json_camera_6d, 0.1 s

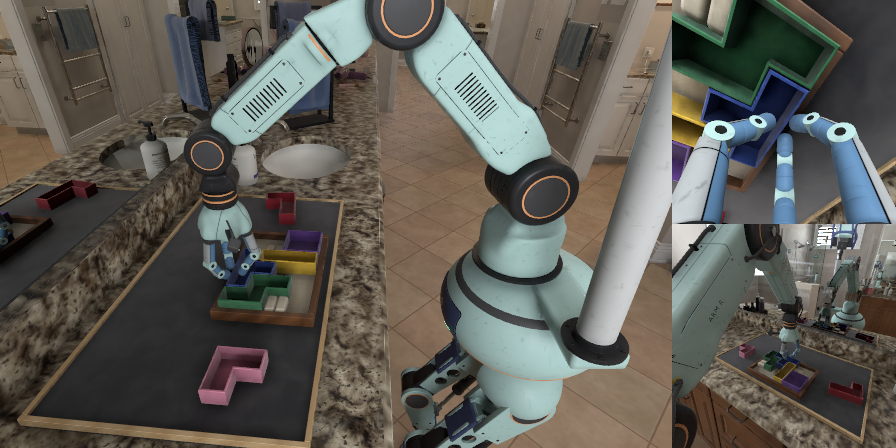R -204 87 744, -2 84 54, -99 -7 8, 17, tips 0 -19 146, 13 8 146, -12 8 146. Base. Camera 1421, 2 -85 -53
{"arm": {"position": [-0.204, 0.087, 0.744], "rotation": [-0.100, 0.537, -0.837, -0.995, -0.068, 0.076], "gripper": 0.017, "thumb": [0.000, -0.019, 0.146], "index": [0.013, 0.008, 0.146], "middle": [-0.012, 0.008, 0.146]}, "base": [0.000, 0.000, 0.000]}

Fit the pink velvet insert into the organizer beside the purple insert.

{"arm": {"position": [-0.204, 0.086, 0.743], "rotation": [-0.100, 0.537, -0.837, -0.995, -0.068, 0.076], "gripper": 0.020, "thumb": [0.000, -0.018, 0.146], "index": [0.015, 0.009, 0.146], "middle": [-0.015, 0.009, 0.147]}, "base": [0.000, 0.000, 0.000]}
